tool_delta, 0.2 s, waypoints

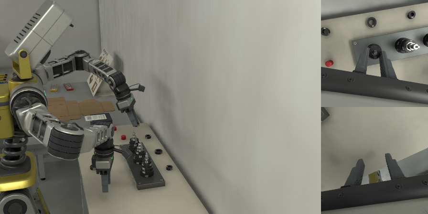R -195 742 1259, 0 100 0, -1 0 -100, 47. L -113 658 1654, 36 93 -4, -12 0 -99, 24. Base. Camera 813, 0 33 94, 100 0 0

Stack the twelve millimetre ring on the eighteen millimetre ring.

R500500500 L520552499497500508491
